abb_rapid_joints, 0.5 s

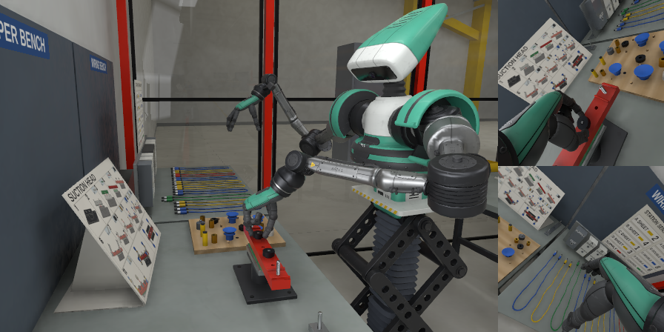R joints 13 58 40 114 67 -108 2, 376 -480 305, 1 0 -100, 100 0 1, 96, tips 15 -12 123, 21 106 124, 4 106 125, -13 107 122, -28 104 102. L joints 67 60 -74 121 55 -58 35, 463 125 98, 1 -1 -100, -87 50 -1, 11, tips 13 -30 123, 17 -67 125, 6 -44 70, -10 -41 62, -22 -40 56. Torso joints 310. Base. Camera 687 1006 463, -21 -96 -20, -98 22 1
T_ROB_R: MoveAbsJ [13.3,58.2,39.9,113.9,66.7,-107.9,1.7], vmax, fine, tool0;
T_ROB_R: g_MoveTo 96.0;
T_ROB_R: Set_thumb [15.0,-12.1,123.1];
T_ROB_R: Set_index [21.1,105.7,124.2];
T_ROB_R: Set_middle [4.0,106.3,125.3];
T_ROB_R: Set_ring [-12.5,106.7,121.6];
T_ROB_R: Set_little [-28.1,104.4,102.2];
T_ROB_L: MoveAbsJ [66.5,59.6,-73.8,120.5,54.6,-57.8,35.1], vmax, fine, tool0;
T_ROB_L: g_MoveTo 11.2;
T_ROB_L: Set_thumb [12.8,-29.5,123.3];
T_ROB_L: Set_index [17.3,-67.5,125.2];
T_ROB_L: Set_middle [6.3,-43.9,70.0];
T_ROB_L: Set_ring [-9.5,-41.2,62.5];
T_ROB_L: Set_little [-21.7,-40.3,56.3];
Set_torso [310.2];
Set_base [0.0,0.0,0.0];

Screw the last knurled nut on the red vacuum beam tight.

T_ROB_R: Set_thumb [14.9,-12.0,123.1];
T_ROB_L: MoveAbsJ [66.5,59.6,-73.8,120.5,54.6,-57.7,35.0], vmax, fine, tool0;
T_ROB_L: g_MoveTo 18.2;
T_ROB_L: Set_thumb [13.4,-24.2,123.2];
T_ROB_L: Set_index [17.9,-72.4,125.2];
T_ROB_L: Set_middle [6.3,-43.9,70.1];
T_ROB_L: Set_ring [-9.5,-41.2,62.6];
T_ROB_L: Set_little [-21.3,-40.3,55.6];
